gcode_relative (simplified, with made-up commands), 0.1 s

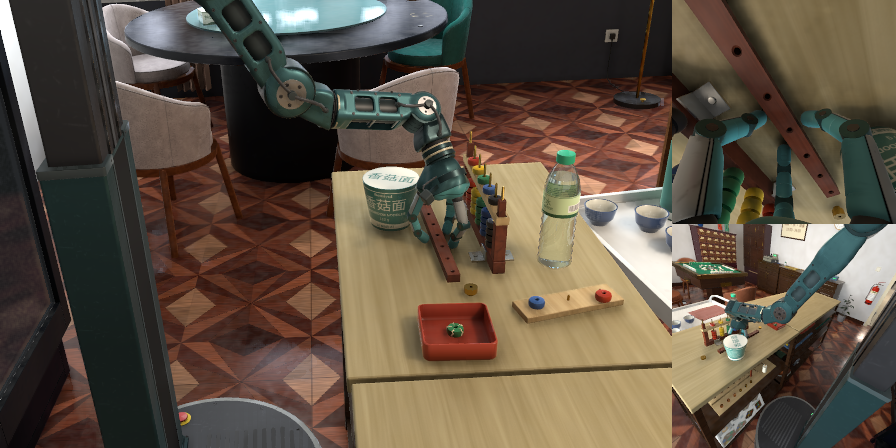R 518 9 815, 0 0 -100, -48 88 0, 48, tips 0 -32 153, 27 16 152, -28 16 152. Base. Camera 222 -1224 1492, 6 89 -46, 100 -9 -4

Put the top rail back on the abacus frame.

G91 G1 X0.0 Y0.0 Z0.0 A0.0 B0.0 C0.0 S34.6
M100 (thumb) 0.0 6.0 0.0
M100 (index) -5.0 -3.0 0.0
M100 (middle) 5.0 -3.0 0.0
